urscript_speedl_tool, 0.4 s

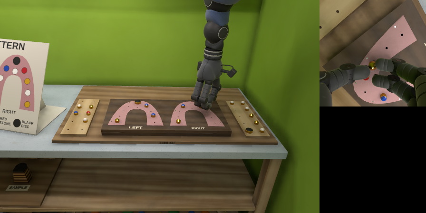R 184 420 814, 1 100 1, -62 1 -79, 5, tips 0 -16 159, 15 13 161, -15 10 159. Base. Camera 484, 2 47 88, 100 -4 0

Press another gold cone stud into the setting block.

speedl(in_tool([-0.003, 0.005, 0.014, 0.00, 0.00, 0.00]), a=5)
rq_move(253)
set_thumb([0.000, 0.000, 0.000])
set_index([0.000, 0.000, 0.000])
set_middle([0.000, 0.000, 0.000])
set_base([0.000, 0.000, 0.000])
